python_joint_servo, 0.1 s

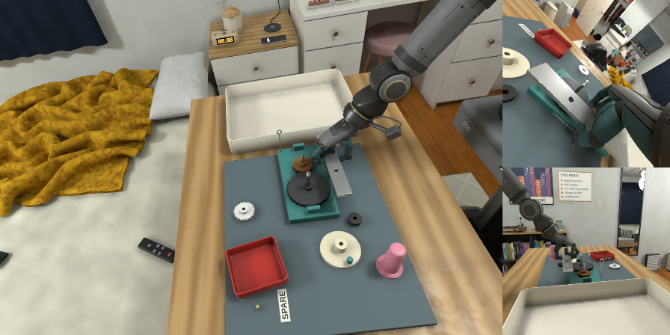R joints 10 25 10 118 2 0 -3, 521 18 82, 0 6 -100, 100 -1 0, 16, tips 14 19 91, 14 58 91, 5 38 53. Torso joints 545. Base. Camera 669 484 634, 6 -66 -75, -99 7 -14
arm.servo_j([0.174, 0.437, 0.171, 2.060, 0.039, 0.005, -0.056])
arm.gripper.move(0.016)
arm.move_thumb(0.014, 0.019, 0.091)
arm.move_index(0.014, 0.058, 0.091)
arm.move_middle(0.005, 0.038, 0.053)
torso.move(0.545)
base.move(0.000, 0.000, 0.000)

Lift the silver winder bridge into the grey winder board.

arm.servo_j([0.052, 0.396, 0.065, 2.273, 0.068, -0.166, -0.058])
arm.gripper.move(0.000)
arm.move_thumb(0.015, 0.032, 0.086)
arm.move_index(0.016, 0.044, 0.085)
arm.move_middle(0.005, 0.037, 0.053)
